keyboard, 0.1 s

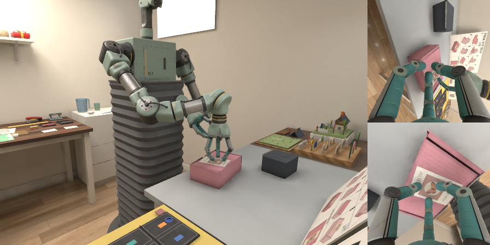R 147 344 858, 2 100 1, -80 1 59, 35, tips 0 -25 147, 22 13 147, -22 13 147. L 130 301 1037, 62 58 -52, 64 -76 -8, 14, tips 0 15 146, 13 -8 147, -13 -8 147. Base. Camera 1236, 0 22 97, 100 -1 0

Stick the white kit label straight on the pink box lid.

R> f2 L> d5 r2 w10 i1 l2 x1
